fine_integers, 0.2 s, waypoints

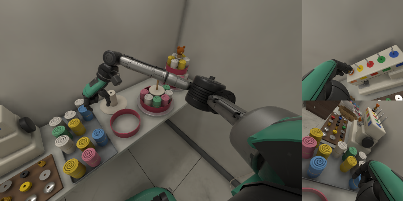R 520 22 123, -3 -1 -100, -2 100 -1, 37, tips 15 11 124, 15 82 125, 6 44 74, -10 40 66, -21 39 59. L 352 418 340, 1 0 -100, -86 -51 -1, 96, tips 15 12 123, 21 -106 124, 4 -106 125, -13 -107 122, -28 -104 102. Base. Head -24 39. Camera 134 -35 513, 62 -32 -72, -40 -91 5
51977,2184,12345,319,-31142,129,3686,1479,1109,12417,1467,8199,12537,635,4391,7391,-1016,4040,6566,-2114,3931,5929,35244,41768,33968,-27299,15499,-183,9600,1506,1198,12309,2108,-10570,12422,398,-10624,12528,-1253,-10686,12156,-2814,-10442,10219,0,0,0,-4175,6806

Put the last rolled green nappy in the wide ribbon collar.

50892,7419,12182,-2258,-31169,36,3717,1487,1051,12418,1469,8217,12538,636,4392,7401,-1023,4046,6494,-2078,3930,5934,35242,41770,33968,-27300,15498,-188,9600,1506,1198,12309,2108,-10570,12422,398,-10624,12528,-1253,-10686,12156,-2814,-10442,10219,-1,0,-2,-4184,6803
